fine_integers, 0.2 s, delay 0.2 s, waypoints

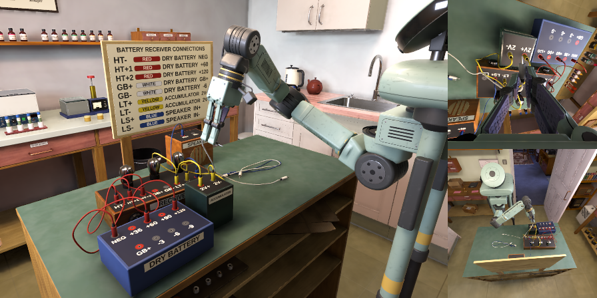R 531 379 247, 13 29 -95, -20 95 26, 10. Base. Camera -23 864 482, 68 -65 -35, -69 -73 1
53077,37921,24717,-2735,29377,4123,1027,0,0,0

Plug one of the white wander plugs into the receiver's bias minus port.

56622,40829,24998,-5069,28085,4919,0,-18,30,6
